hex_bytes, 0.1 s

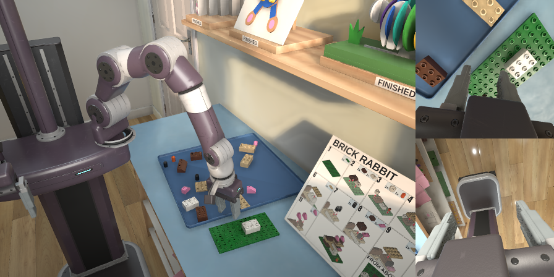R -463 482 486, 0 100 0, -90 0 -43, 94. L 32 680 686, 12 99 4, 79 -7 -60, 42. Base. Camera 742, -2 52 85, 100 5 0

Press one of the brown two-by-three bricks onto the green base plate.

8008008008008008000007F77517EB8417D7676842800800800
